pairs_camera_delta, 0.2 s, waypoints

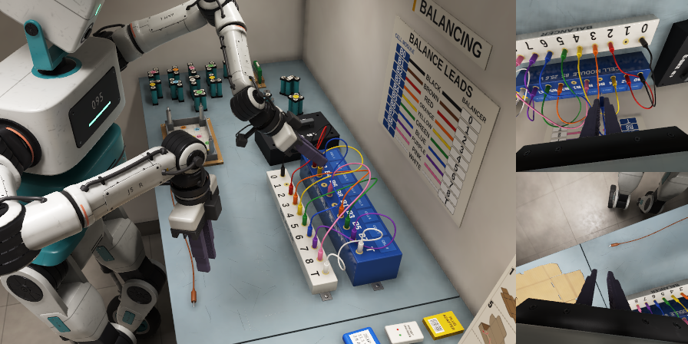R -101 171 1044, 9 79 61, 25 -61 75, 24. L 154 -33 1328, 69 45 57, -24 -60 77, 11. Base. Camera 982, 0 -78 -63

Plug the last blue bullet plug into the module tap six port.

R: position x=+0 y=+0 z=+1 | L: position x=+7 y=+31 z=+27 rotation rx=-0.1 ry=+0.2 rz=+0.2 grip=-10 | base forward=-1 left=+0 turn_left=+0.0
